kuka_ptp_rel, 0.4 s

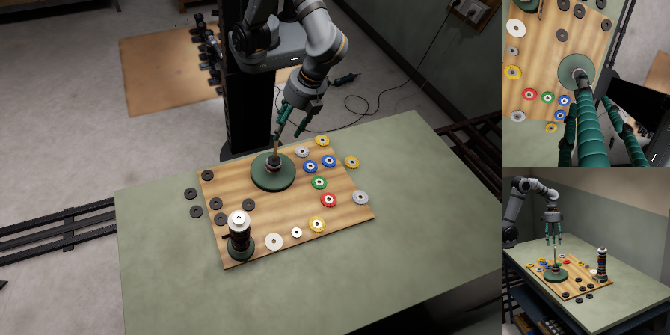R joints 33 -43 19 105 -32 76 23, 497 -83 257, -9 -19 -98, -47 -86 22, 67. Torso joints 806. Base. Camera 1012 -372 914, -53 19 -83, 33 94 0

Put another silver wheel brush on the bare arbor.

PTP_REL {A1 -2.18, A2 -6.12, A3 -4.70, A4 9.57, A5 7.51, A6 -8.73, A7 8.08}
